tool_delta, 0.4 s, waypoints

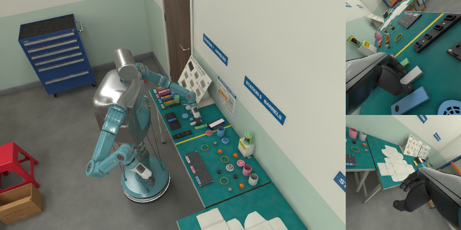R -224 1206 699, 1 100 0, 82 -1 -57, 38, tips 15 20 125, 21 73 125, 4 73 125. L 78 1522 1406, 1 100 0, -42 0 91, 30, tips 15 -24 124, 21 -70 125, 4 -69 126. Base. Camera 1536, -5 71 70, 100 7 0

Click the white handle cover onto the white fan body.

R501500500500500500501t499499500m500500501 L500500500500501501490t500495500i500505500m500506500 B499500500
